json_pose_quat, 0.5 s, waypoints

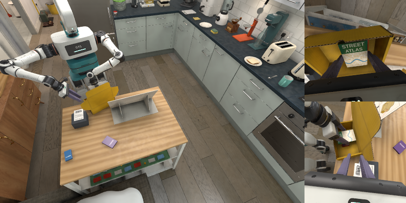R 469 -175 958, 14 48 -86, 96 -28 0, 34. L 439 2 812, 42 5 -91, -11 99 0, 89. Base. Camera 1485 -149 1913, -53 37 -76, 55 83 2
{"right": {"position": [0.469, -0.175, 0.958], "rotation": [0.155, -0.770, -0.582, -0.210], "gripper": 0.034}, "left": {"position": [0.439, 0.002, 0.812], "rotation": [0.217, -0.056, 0.974, 0.012], "gripper": 0.089}, "base": [0.000, 0.000, 0.000]}

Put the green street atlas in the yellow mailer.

{"right": {"position": [0.528, -0.174, 1.008], "rotation": [0.192, -0.648, -0.717, -0.173]}, "left": {"position": [0.440, 0.002, 0.812], "gripper": 0.080}}
